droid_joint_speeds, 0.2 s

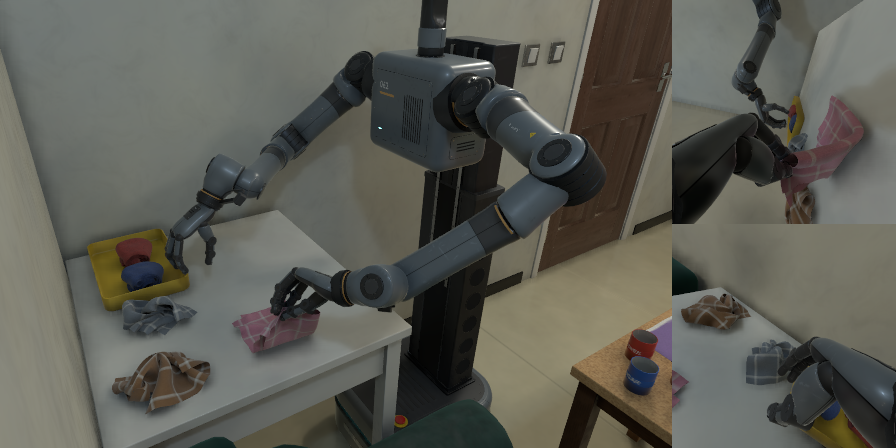R joints 37 31 -48 92 22 -66 55, 647 -69 882, 0 10 -99, 100 5 1, 42, tips 17 18 124, 26 76 125, 6 76 124, -15 76 121. L joints 41 83 -83 108 35 23 -13, 552 216 892, 66 -26 -71, 1 94 -34, 0, tips 14 -41 124, 24 -52 125, 6 -52 127, -13 -48 121. Torso joints 688. Base. Camera 861 925 1477, -46 -76 -46, -86 51 0

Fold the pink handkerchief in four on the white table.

[-0.01, 0.00, 0.00, 0.00, 0.00, 0.01, 0.00, 0.56, 0.000, 0.000, 0.000, 0.000, 0.000, 0.000, 0.000, 0.000, 0.000, 0.000, 0.000, 0.000, 0.02, -0.09, 0.24, 0.43, 0.02, -1.08, -0.26, 1.00, 0.000, 0.000, 0.000, 0.000, 0.000, 0.000, 0.000, 0.000, 0.000, 0.000, 0.000, 0.000, 0.003, 0.000, 0.000, 0.00]
